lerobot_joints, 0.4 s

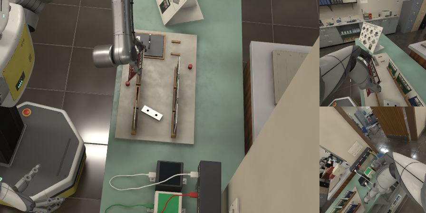R joints -8 59 65 125 -88 88 -92, 388 -430 373, 53 76 -37, 73 -64 -26, 104, tips 9 -10 133, 25 112 135, 7 113 135, -11 113 131. L joints 127 42 -110 107 -82 98 6, 540 135 275, 48 8 -87, 16 -99 0, 82, tips 10 0 134, 25 -97 136, 7 -100 135, -11 -46 60. Torso joints 704. Base. Camera 719 -833 1799, -4 46 -89, 97 22 7
{"right_j1.pos": -7.6, "right_j2.pos": 59.3, "right_j3.pos": 64.9, "right_j4.pos": 125.3, "right_j5.pos": -87.7, "right_j6.pos": 88.2, "right_j7.pos": -91.9, "right_grip.pos": 100, "right_thumb_x.pos": 8.8, "right_thumb_y.pos": -10.0, "right_thumb_z.pos": 133.1, "right_index_x.pos": 24.9, "right_index_y.pos": 112.2, "right_index_z.pos": 134.9, "right_middle_x.pos": 6.5, "right_middle_y.pos": 112.7, "right_middle_z.pos": 135.3, "right_ring_x.pos": -11.4, "right_ring_y.pos": 113.1, "right_ring_z.pos": 131.3, "left_j1.pos": 126.8, "left_j2.pos": 41.6, "left_j3.pos": -110.0, "left_j4.pos": 107.4, "left_j5.pos": -82.4, "left_j6.pos": 98.0, "left_j7.pos": 6.4, "left_grip.pos": 79, "left_thumb_x.pos": 10.3, "left_thumb_y.pos": 0.1, "left_thumb_z.pos": 134.1, "left_index_x.pos": 25.4, "left_index_y.pos": -96.9, "left_index_z.pos": 135.7, "left_middle_x.pos": 6.9, "left_middle_y.pos": -99.6, "left_middle_z.pos": 135.4, "left_ring_x.pos": -11.1, "left_ring_y.pos": -46.2, "left_ring_z.pos": 60.4, "t1.pos": 704.2, "forward.pos": 0.0, "left.pos": 0.0, "turn_left.pos": 0.0}

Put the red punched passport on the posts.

{"right_j1.pos": -7.6, "right_j2.pos": 59.4, "right_j3.pos": 64.8, "right_j4.pos": 125.2, "right_j5.pos": -87.7, "right_j6.pos": 88.2, "right_j7.pos": -91.9, "right_grip.pos": 100, "right_thumb_x.pos": 8.8, "right_thumb_y.pos": -9.9, "right_thumb_z.pos": 133.1, "right_index_x.pos": 24.9, "right_index_y.pos": 112.2, "right_index_z.pos": 134.9, "right_middle_x.pos": 6.5, "right_middle_y.pos": 112.7, "right_middle_z.pos": 135.4, "right_ring_x.pos": -11.4, "right_ring_y.pos": 113.0, "right_ring_z.pos": 131.4, "left_j1.pos": 122.0, "left_j2.pos": 50.1, "left_j3.pos": -110.8, "left_j4.pos": 101.9, "left_j5.pos": -77.9, "left_j6.pos": 100.1, "left_j7.pos": -14.1, "left_grip.pos": 65, "left_thumb_x.pos": 10.4, "left_thumb_y.pos": -13.5, "left_thumb_z.pos": 135.1, "left_index_x.pos": 24.7, "left_index_y.pos": -91.9, "left_index_z.pos": 136.3, "left_middle_x.pos": 6.8, "left_middle_y.pos": -92.4, "left_middle_z.pos": 135.0, "left_ring_x.pos": -11.1, "left_ring_y.pos": -45.9, "left_ring_z.pos": 60.2, "t1.pos": 704.1, "forward.pos": -0.1, "left.pos": 0.0, "turn_left.pos": 0.0}
